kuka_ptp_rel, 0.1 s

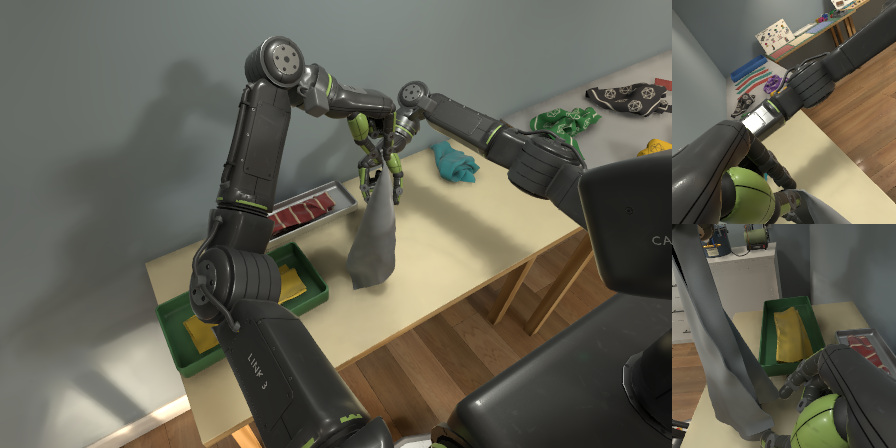R joints 76 19 -63 35 119 -100 -40, 529 -114 934, -64 21 -74, 30 95 2, 21, tips 15 22 125, 15 72 125, 6 43 74, -10 40 66, -21 39 60. L joints 82 6 -43 64 103 -94 -34, 478 -65 1106, -22 -22 -95, 12 96 -25, 0, tips 15 -38 125, 17 -51 126, 6 -45 63, -10 -43 56, -22 -42 51. Torso joints 377. Base. Camera 53 259 1515, 59 -32 -74, -50 -87 -2

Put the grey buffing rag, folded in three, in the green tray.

R: PTP_REL {A1 -1.07, A2 0.85, A3 0.14, A4 2.26, A5 -0.08, A6 0.91, A7 0.65}
R: GRIP(20.4)
